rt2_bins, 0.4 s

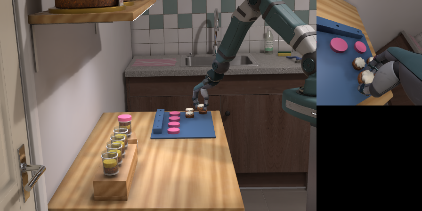R 200 -579 66, 0 0 -100, 21 -98 0, 34, tips 15 22 124, 21 70 125, 4 71 125. Base. Camera 1238 1236 643, -40 -88 -26, -91 42 -3

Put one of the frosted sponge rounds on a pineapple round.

0 183 175 146 128 128 157 208 129 129 128 128 127 128 128 127 128 128 128 128
